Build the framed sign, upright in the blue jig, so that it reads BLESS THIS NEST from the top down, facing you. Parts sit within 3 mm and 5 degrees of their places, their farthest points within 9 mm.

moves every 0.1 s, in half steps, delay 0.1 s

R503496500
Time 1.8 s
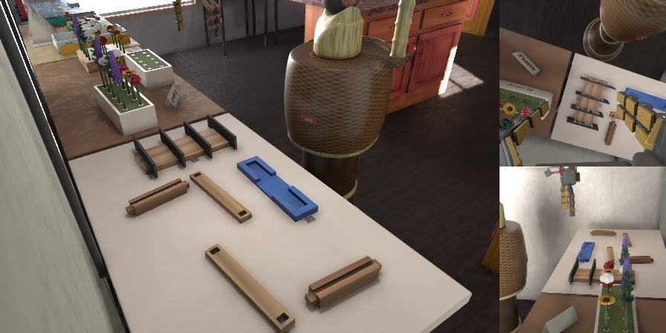C534 R458576543501600500578500438132e546454563

B502504499
B508513497
B515525495
B522536493
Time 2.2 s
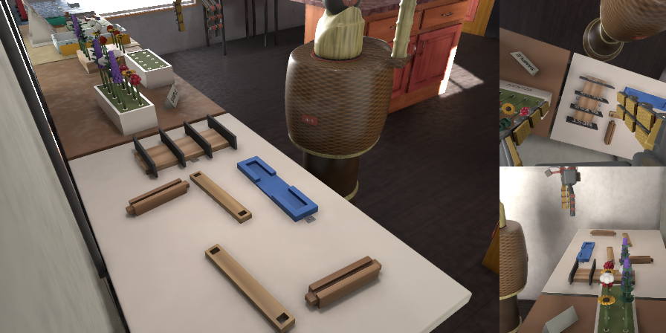C534 R460576539501600500578499437132e548454557

B527544491
B530550490
B531551490
B529549491
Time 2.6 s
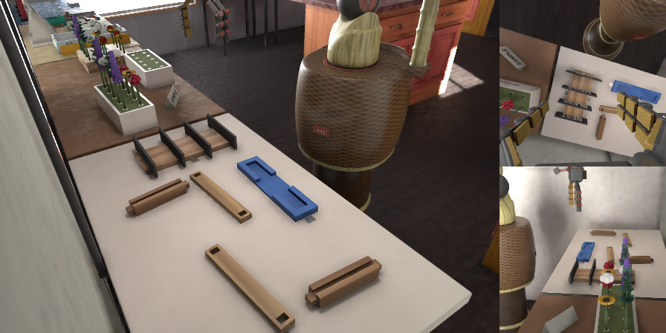C534 R468576518501600500576500435132e556454535

B526543492
B521534493
R501498508 B514523495
B506511498
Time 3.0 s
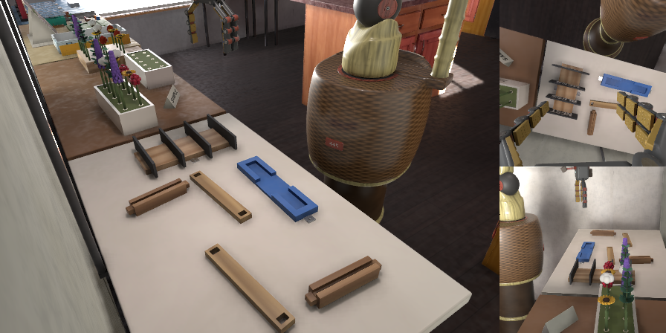C534 R473576503501600501575500433132e561454519

hold
hold
hold
hold
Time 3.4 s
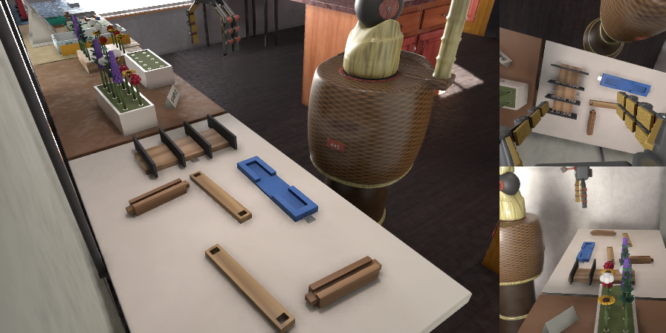C534 R473576505501600500574499433132e562454519

hold
hold
hold
hold
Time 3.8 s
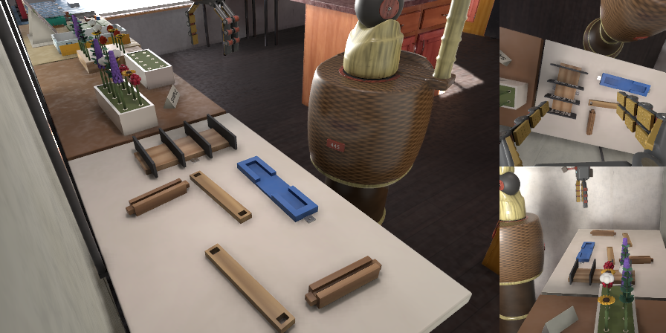C534 R473576503501600500575499433132e562454519

R502506494500506500460
R503516482500514500460
R503528471500522500460
R504536463500528500500
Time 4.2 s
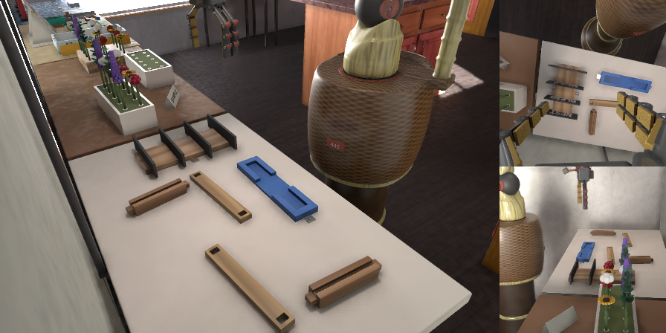C534 R473580500501600500567499426132e559455517

R503542461500534500500
R504544459500536500460
R504546459499536502460
R504544459499534502460
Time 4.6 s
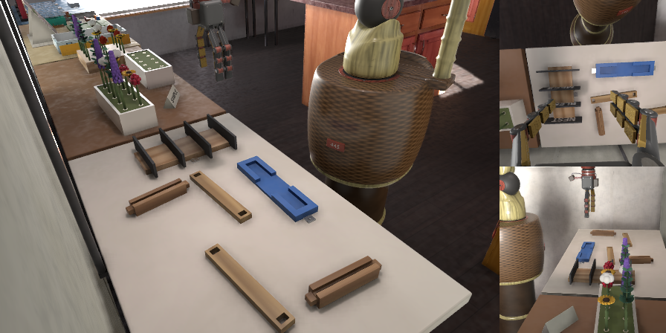C534 R473591491502600501545500411103e553458513

R504544459499534502460
R504546456499536502463
R504546456499536502500
R503544458499536502500
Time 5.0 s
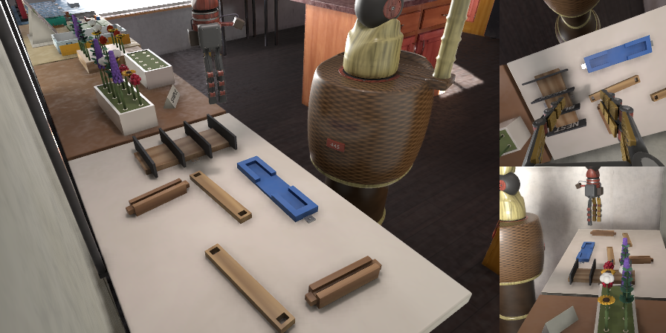C534 R473601482501600501520501402066e546462508

R504546459499536502500
R504546459499536502500
R504544459499536502500
R503544458497536500500
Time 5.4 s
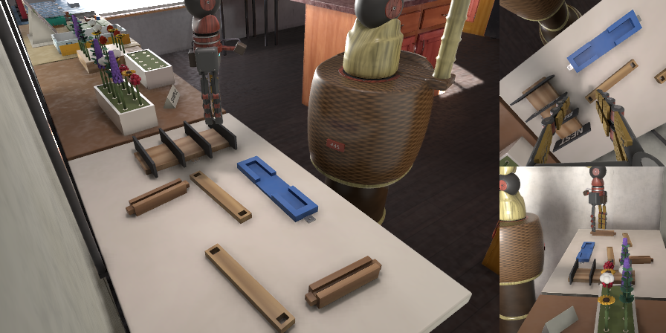C534 R473612472501600501492501400057e540468501

R504546459498536499500
R503546458500536500500
R503546458499536502500
R504546456499536502500
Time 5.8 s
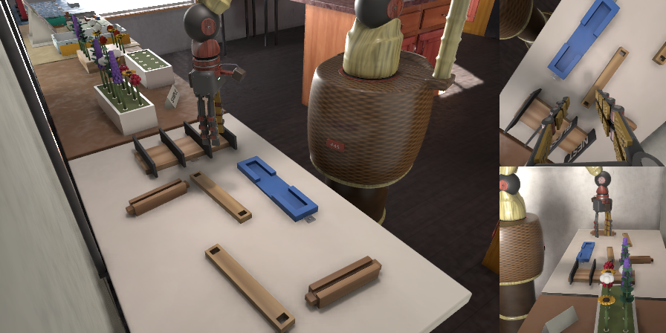C534 R474623463501600501465502406057e534474494

R504544459499536502500
R503544458499536502500
R503546458499536502500
R504546459499534502500
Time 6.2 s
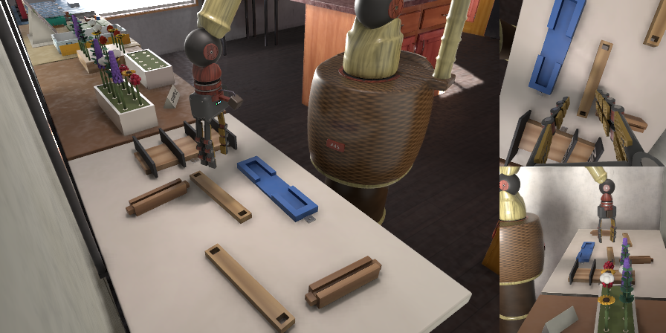C534 R474634453501600502440502420057e529482486

R502542465499532502500
R502536470497528500500
R502530480497524500500
R502524487499518502500
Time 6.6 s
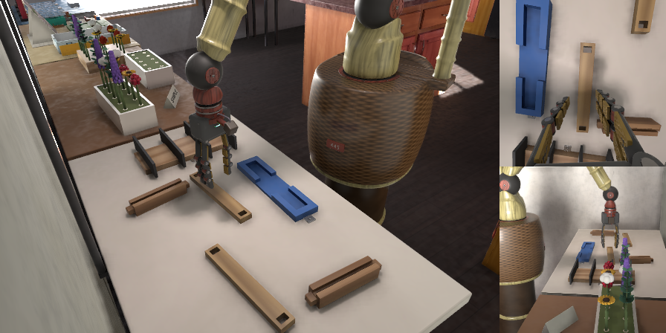C534 R474643447501600501424502435057e525489481

R502518494499510502500
R501512498499504502500
R502504501
hold
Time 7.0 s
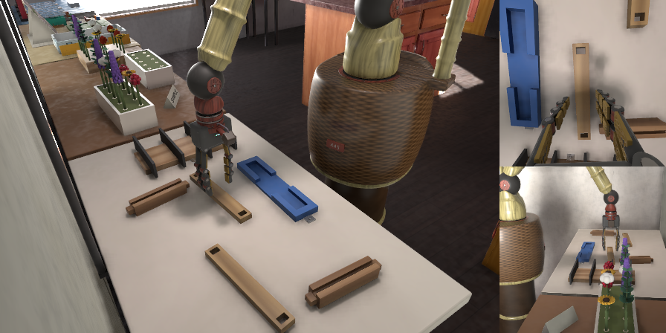C534 R474646446501600501421501439057e524491479

R502496501500500500500
hold
R502500501
R500514503498500499500
R499528504
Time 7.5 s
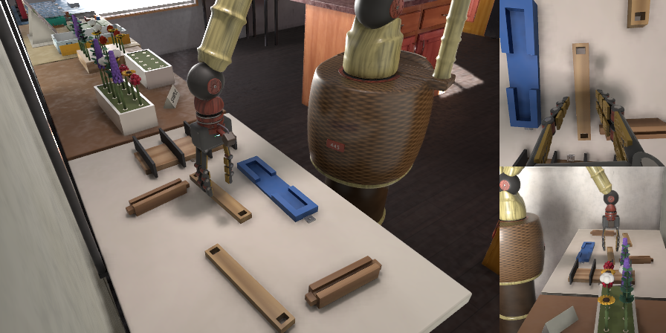C534 R474648446501600501421501439057e523492479

R499534504
R500530503499500502500
R502516501
hold
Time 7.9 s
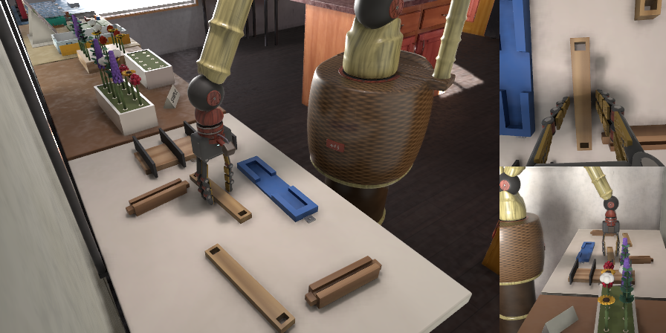C534 R474655446501600500421501439057e520496478

hold
R502496501500500500460
R502498501500500500460
R502498501500500500460
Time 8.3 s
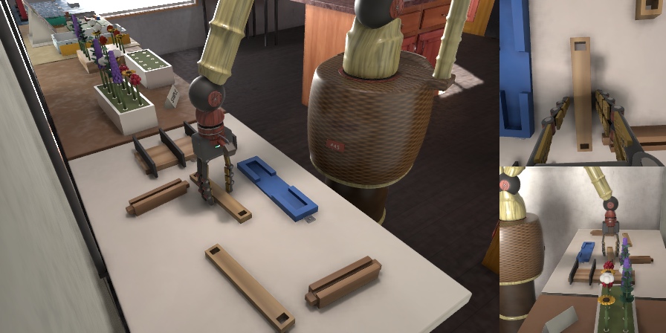C534 R474654446501600500421501439057e520496478

hold
R502496501500500500460
R502496501500500500460
R502496501500500500460
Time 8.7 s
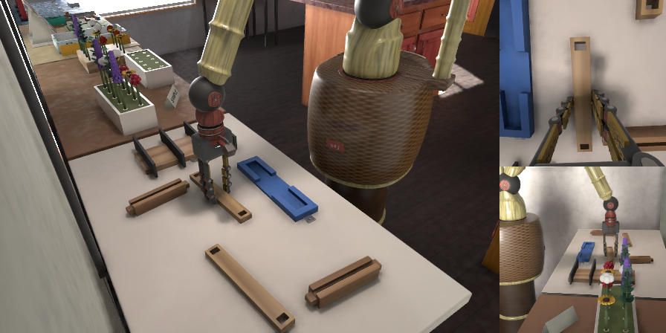C534 R474654446501600500421501439036e520496478

hold
hold
hold
hold
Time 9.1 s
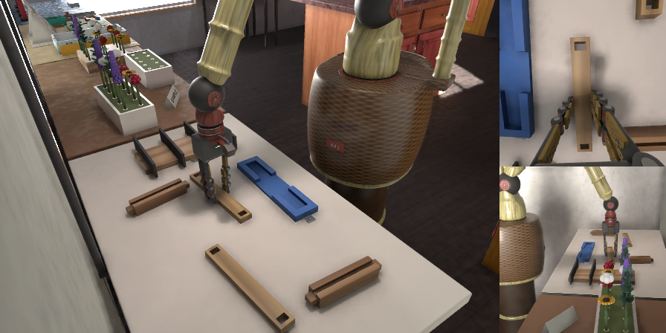C534 R474654446501600500421501439035e520496478

hold
hold
hold
R503494502
R503492502
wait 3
R502478501
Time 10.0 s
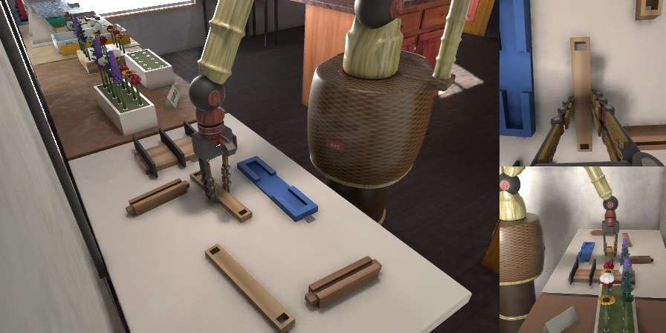C534 R474654446501600500421501439035e521496478

R510458502
R538448509500504500500
R572454516503508500500
R594470519502508501500
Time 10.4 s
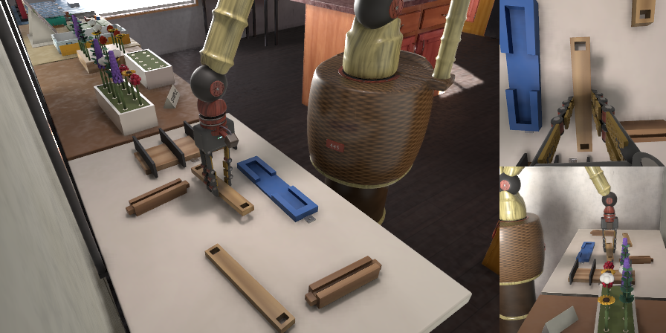C534 R479646448501600500420501441035e528487481

R605486520503508500500
R607496521503508500500
R600498521503508500500
R582502519503506500500
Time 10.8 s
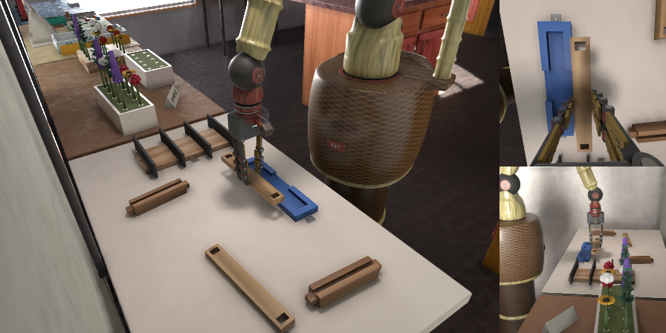C534 R502644452499600502416500446035e540480481

R560508515501504498500
R531512507
R511514505
R500506503500502500500
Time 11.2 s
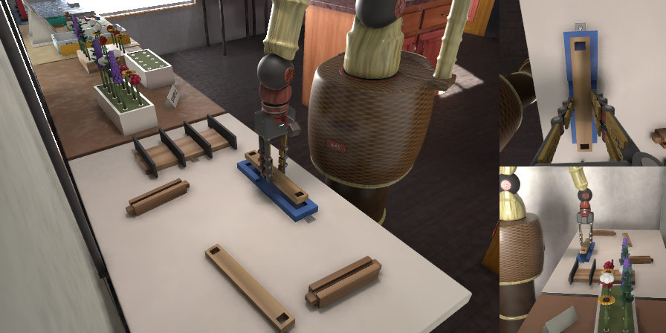C534 R513646454499600503415501448035e543481480

R500500503500502500500
hold
hold
R499498502
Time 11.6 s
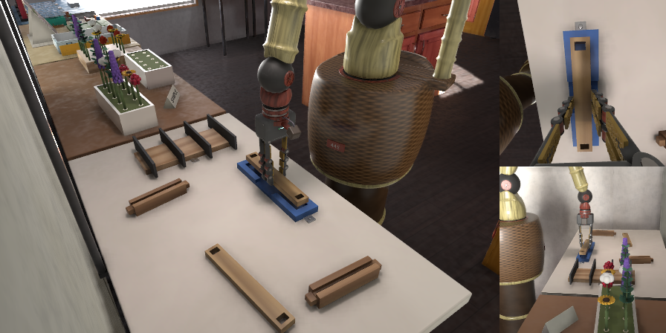C534 R513647454500600503414501448035e543481480

R498500503500498500500
hold
hold
hold
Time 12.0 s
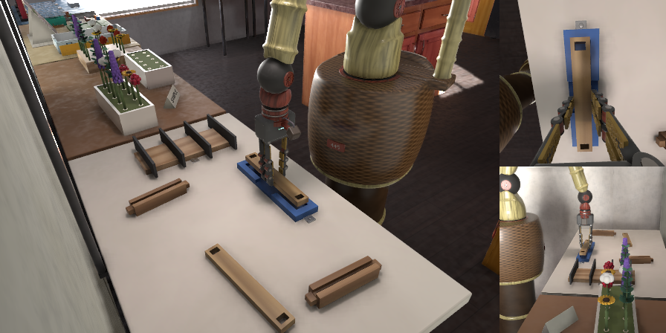C534 R512647455500600503415502448035e542481480

R500498500
R498500499500502500500
hold
hold
hold
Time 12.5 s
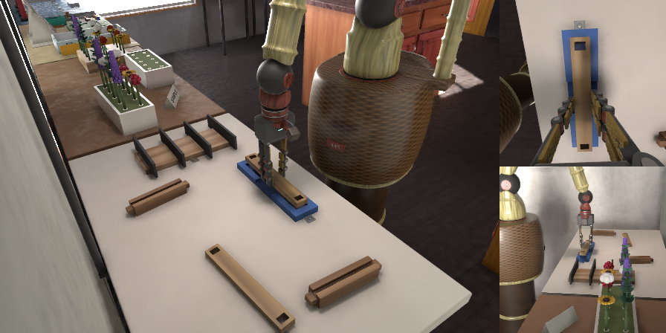C534 R512648454500600503414502449035e542482479

hold
hold
R500498503
R499498504
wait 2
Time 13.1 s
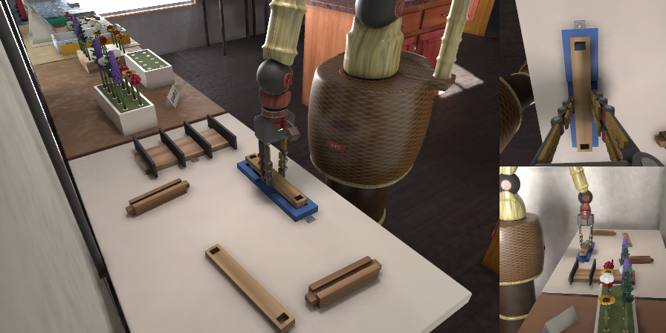C534 R512648454500600503414502448035e542482480

hold
R502500501
R502504501
R500508500
R501508498
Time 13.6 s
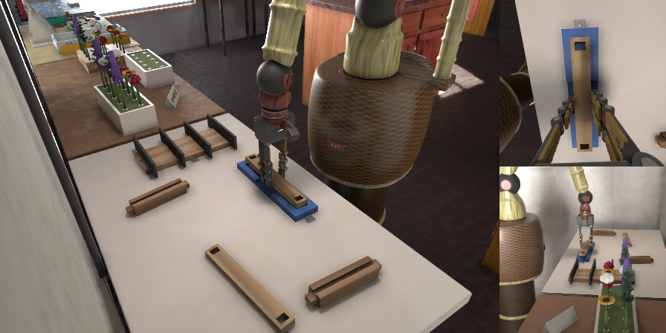C534 R512649454500600503414502448035e541483479

R502508501
R500508503497500500500
R500508503496500499500
R502508504494500498500
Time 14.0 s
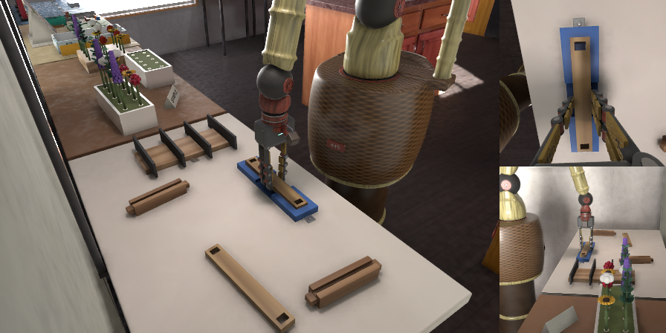C534 R512651454500600502414501448035e540484478

hold
hold
hold
hold
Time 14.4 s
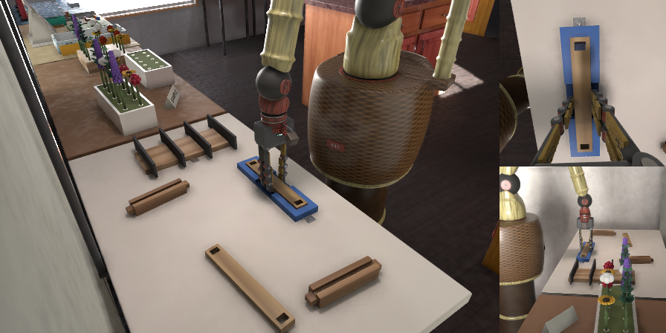C534 R512652454501600500414501448035e539485479

R499498502500500500515
hold
hold
hold
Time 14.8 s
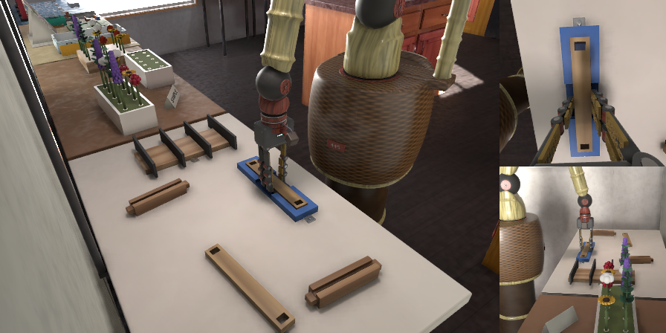C534 R512652454501600500414501448039e539485479

hold
hold
hold
hold
R500478503497502500500
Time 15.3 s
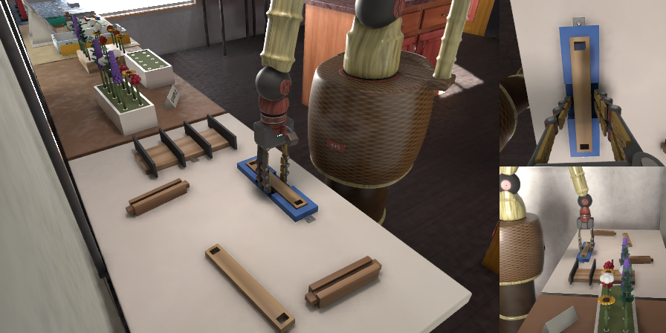C534 R512652454501600500414501448050e539485479

R496460502497504500507
R482458502490514503500
R469468503483524503500
R454476502479530502500
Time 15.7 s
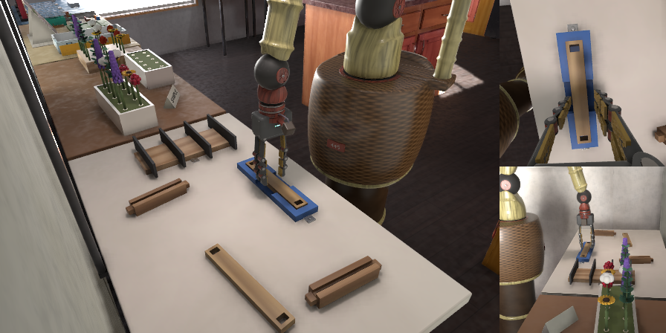C534 R508645454499600493410496458051e541480485

R448482500479532502500
R446486501478530504500
R447490502479530505500
R447490502479532505500
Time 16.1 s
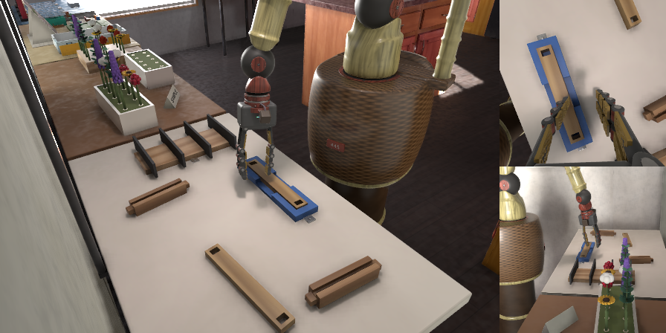C534 R497643454493597478402489481057e543482495

R447490502478532504500
R446488501477532506500
R446488501478532507500
R447488502479532505500
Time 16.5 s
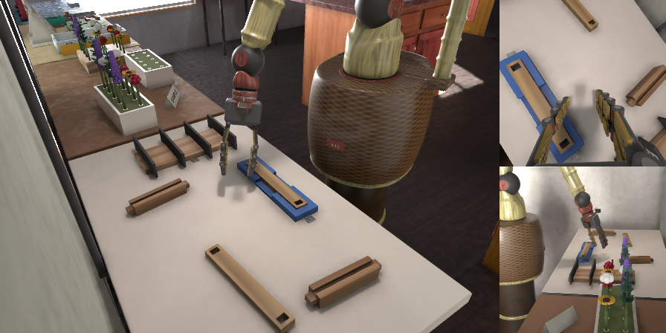C534 R484641454483592465401485507057e547489503

R448490500479530505500
R447490499479530505500
R447490502478532504500e504530512
R447488502478532504500
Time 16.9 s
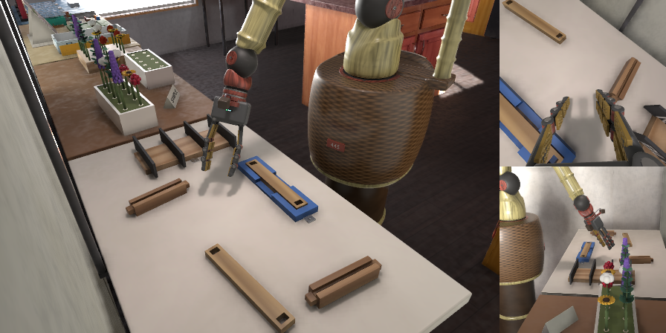C534 R472640454471585456407485533057e550496507

R447490502479532505500
R446486501478532507500e497526505
R449488503478532507500e484516499
R446490504479532505500
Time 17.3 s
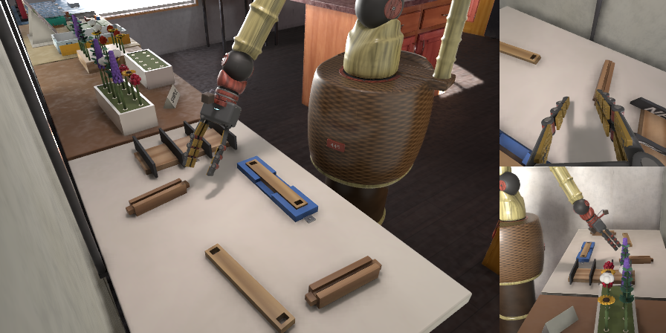C534 R460638454457577452418490556057e549501509

R448494500478530504500e487526498
R454492499479528505500e479516492
R460496501485526504500e477516491
R470500501488520504500e482516490
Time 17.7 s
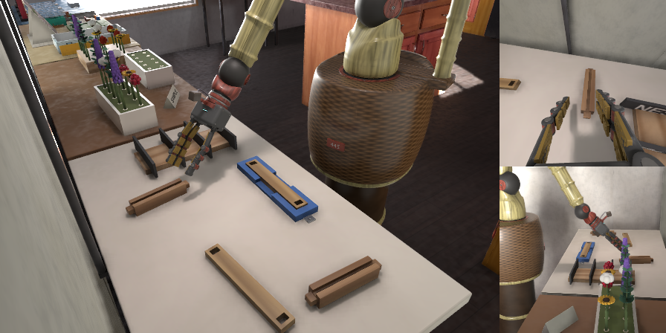C534 R449637454445569452432497573057e545505508

R480502501489514502500e484516491
R490508500493510503500e487516491
R497508500496506502500
R502506501
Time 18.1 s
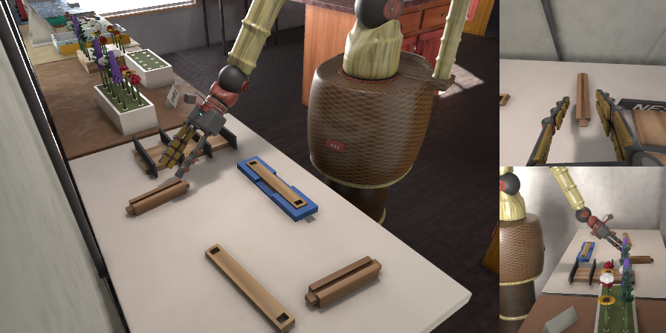C534 R446639454441565452438501578057e543508507

hold
R503496500
hold
hold
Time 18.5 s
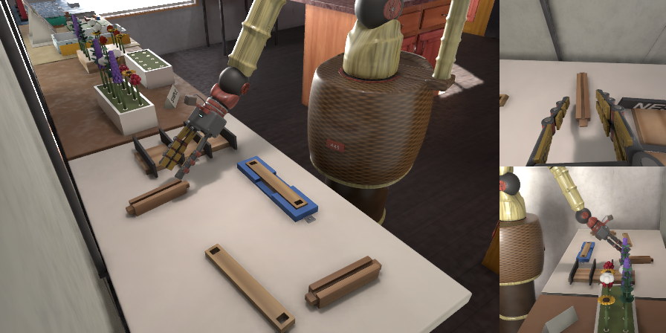C534 R446640454441565452438501578057e543508507

hold
hold
R504496498
hold
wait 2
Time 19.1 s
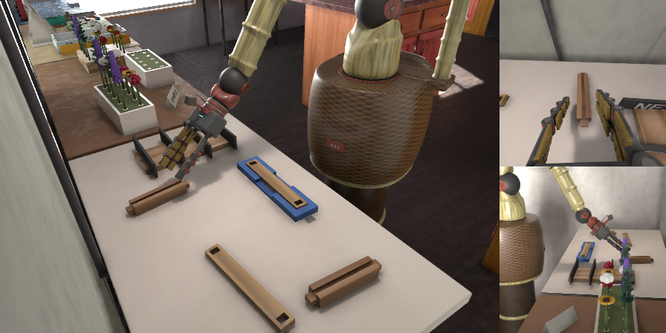C534 R446640454441565453438501578057e543508507

R503514502e484508491
R503530502e472518488
R502540501e466524486
R502540501500500503500e466528486
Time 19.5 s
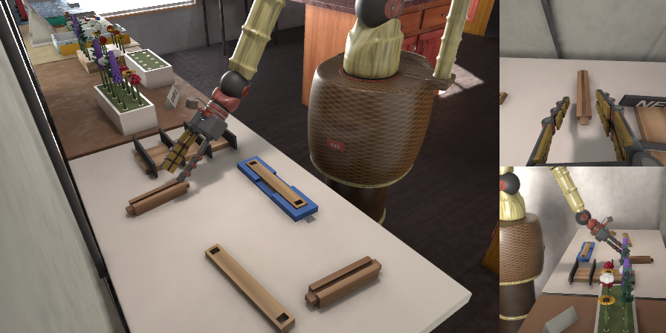C534 R446644454441565453438501578057e538511505

R503536502
R503526502
R502510501
R504502501
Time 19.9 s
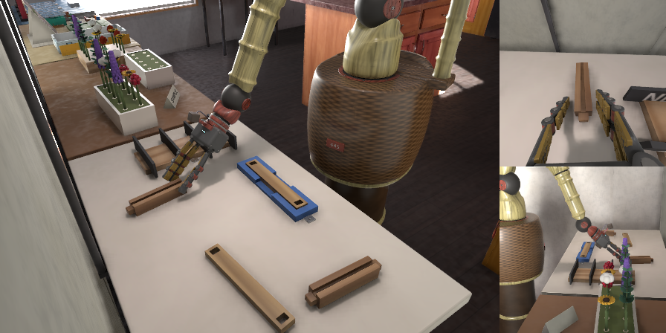C534 R446652454440564453438500578057e535515504

hold
R503496500500500500460
R502496501500500500460
R502496501500500500460
hold
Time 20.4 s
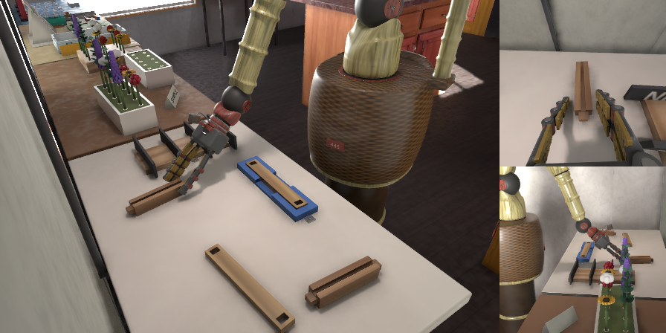C534 R446652454440565453438500578057e535515504

hold
R503496500500500500460
R503496500500500500460
R502496501500500500460
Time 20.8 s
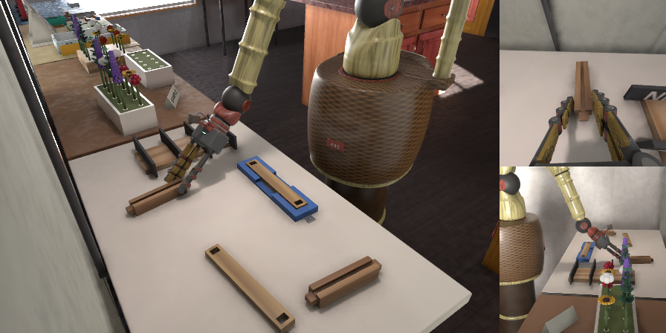C534 R446652454440565453438500578036e535515504

hold
hold
hold
hold
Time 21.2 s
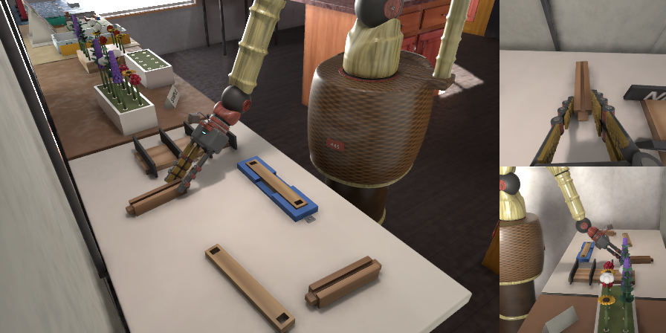C534 R446652454440565453438500578035e535515504

R503478500
R504460501503498500500
R508452503514492498500
R514456505522484496500
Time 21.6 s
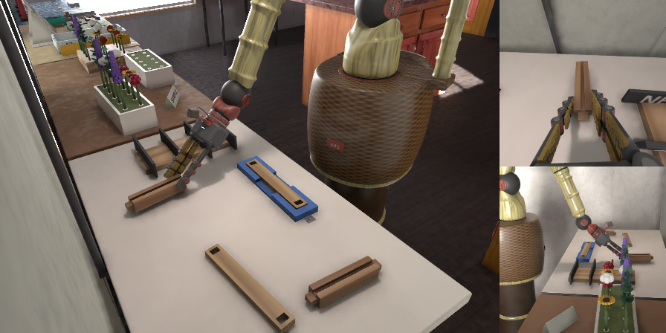C534 R447646454442567454436497577035e537509504

R520460507528480495500
R526462508531480495500
R530462509532480493500
R532462510532480493500
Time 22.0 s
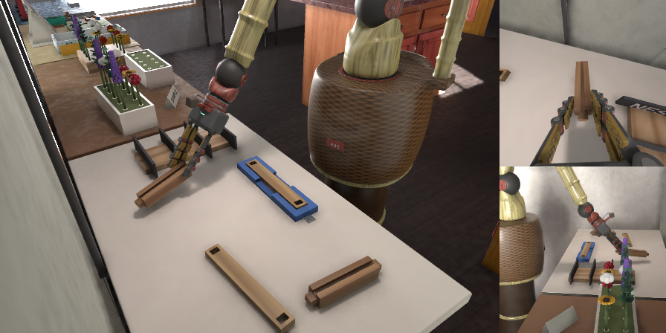C534 R452638456451579462425484564035e540496504

R534466511532478493500
R535468512531478495500
R534468511531478495500
R534468511532480493500
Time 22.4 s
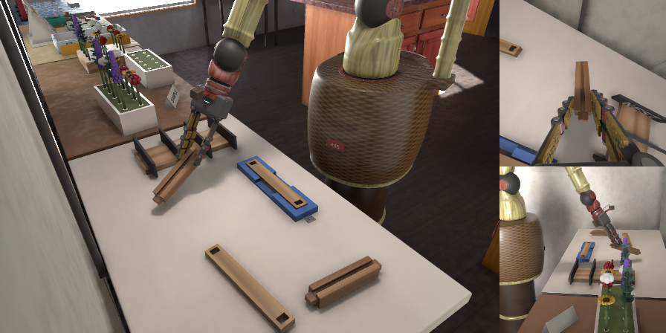C534 R459631458460588475415475547035e538482500

R534470511530480492500
R532474510527482492500
R532476510526482494500
R537474514529480493500e500468473
